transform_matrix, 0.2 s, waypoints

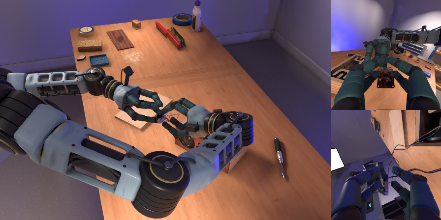R 443 -358 162, 14 94 -30, -24 -26 -93, 23, tips 19 -19 131, 19 20 131, -19 19 131, -19 -19 131. L 421 -325 184, -8 -99 -7, -97 6 23, 4, tips 19 11 129, 19 -9 129, -19 -23 132, -19 22 132. Camera -202 -676 779, 68 35 -64, 47 -88 2
right matrix: 0.960 -0.243 0.139 0.443 -0.202 -0.260 0.944 -0.358 -0.193 -0.935 -0.299 0.162; gripper: 0.023; thumb: 0.019 -0.019 0.131; index: 0.019 0.020 0.131; middle: -0.019 0.019 0.131; ring: -0.019 -0.019 0.131
left matrix: 0.228 -0.970 -0.081 0.421 -0.085 0.063 -0.994 -0.325 0.970 0.234 -0.069 0.184; gripper: 0.004; thumb: 0.019 0.011 0.129; index: 0.019 -0.009 0.129; middle: -0.019 -0.023 0.132; ring: -0.019 0.022 0.132

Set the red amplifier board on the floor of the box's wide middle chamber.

right matrix: 0.960 -0.244 0.139 0.443 -0.203 -0.257 0.945 -0.358 -0.195 -0.935 -0.296 0.162; gripper: 0.020; thumb: 0.019 -0.017 0.131; index: 0.019 0.017 0.131; middle: -0.019 0.016 0.131; ring: -0.019 -0.017 0.131
left matrix: 0.228 -0.970 -0.081 0.421 -0.086 0.063 -0.994 -0.325 0.970 0.234 -0.069 0.184; index: 0.019 -0.010 0.129; middle: -0.019 -0.009 0.128; ring: -0.019 0.008 0.128
